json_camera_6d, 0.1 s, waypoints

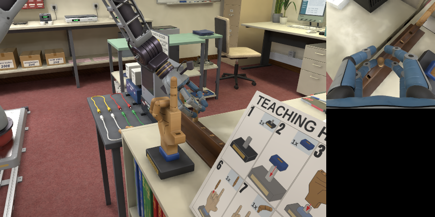R 115 1 867, 66 75 3, -39 38 -84, 16, tips 18 -17 146, 18 16 147, -18 16 146, -18 -16 147. Camera 460, -1 -91 -41
{"arm": {"position": [0.115, 0.001, 0.867], "rotation": [0.640, -0.544, -0.543, -0.391, 0.378, -0.839], "gripper": 0.016, "thumb": [0.018, -0.017, 0.146], "index": [0.018, 0.016, 0.147], "middle": [-0.018, 0.016, 0.146], "ring": [-0.018, -0.016, 0.147]}}

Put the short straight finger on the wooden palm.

{"arm": {"position": [0.115, 0.001, 0.867], "rotation": [0.640, -0.544, -0.543, -0.390, 0.378, -0.839], "gripper": 0.005, "thumb": [0.018, -0.010, 0.146], "index": [0.018, 0.009, 0.147], "middle": [-0.018, 0.016, 0.147], "ring": [-0.018, -0.015, 0.146]}}
